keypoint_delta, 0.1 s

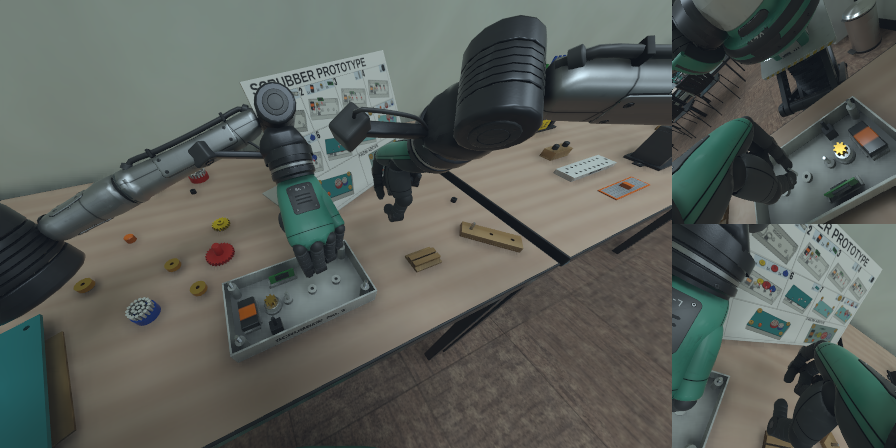R 80 243 275, 0 100 -1, -18 1 98, 11, tips 18 28 106, 18 66 108, 6 43 74, -10 40 66, -21 39 60. L -45 299 197, 3 100 -6, -40 6 91, 0, tips 15 -37 124, 16 -55 125, 7 -43 71, -10 -40 63, -22 -40 57. Base. Head 0 26. Camera 372, 0 72 69, 100 0 0

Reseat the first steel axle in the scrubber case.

R500500500500500496499500505t500499500i501500499m500500500r500500500l501500500 L500509500500501499500501498t500498500i500503499m500500500r500500500l500500500 B500500500
